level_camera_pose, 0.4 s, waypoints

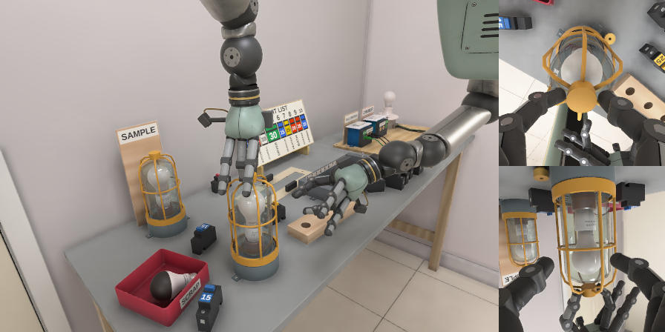R 103 345 615, -93 34 -16, 18 1 -98, 57, tips 0 -38 145, 23 100 131, 0 36 146, -23 99 132. L -17 255 587, 0 100 0, 27 0 96, 32, tips 0 26 145, 23 -101 130, 0 -24 147, -23 -101 130. Base. Camera 494, -2 38 93, 100 6 0
R526586404407534484518501402057t500500500i500500500m500500500r500500500 L496564397500600500527500596032t500500500i500500500m500500500r500500500 B500500500

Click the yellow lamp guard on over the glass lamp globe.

Rt500499500i500503497m500501500r500504496 L496560397499600500527500596020t500493500i500499499m500506500r500499500
